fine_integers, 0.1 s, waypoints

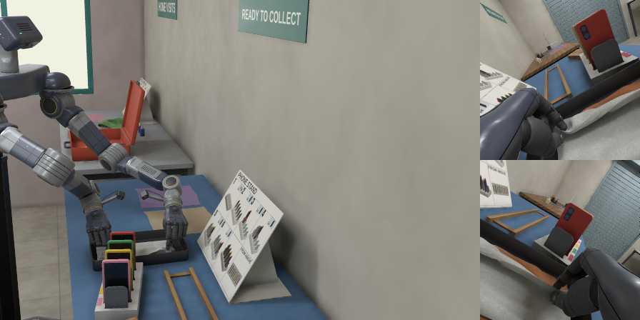R 465 -176 36, 34 -22 -91, 48 -80 37, 0, tips 15 37 124, 16 53 126, 6 44 66, -10 42 58, -22 40 53. L 632 -87 33, 3 -41 -91, -47 80 -37, 0, tips 9 -42 122, 17 -51 123, 7 -45 65, -10 -41 58, -22 -42 53. Base. Camera 1176 -1644 820, -19 94 -28, 98 21 4
46514,-17552,3593,26805,7910,3849,0,1495,3683,12442,1644,5257,12561,613,4415,6572,-965,4167,5836,-2165,4040,5300,63230,-8715,3327,7438,-29142,6313,0,893,-4160,12208,1744,-5117,12302,671,-4477,6453,-969,-4122,5799,-2216,-4150,5277,0,0,0

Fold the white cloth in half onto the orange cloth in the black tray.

46483,-17521,3608,26988,7935,3794,1376,1502,2567,12441,1490,6819,12513,613,4234,7226,-971,4084,6301,-2089,3885,5913,63247,-8666,3345,7452,-29184,6193,1457,1576,-2466,12420,1485,-6877,12516,571,-4386,7392,-977,-4053,6201,-2118,-3947,5893,-18,45,-6
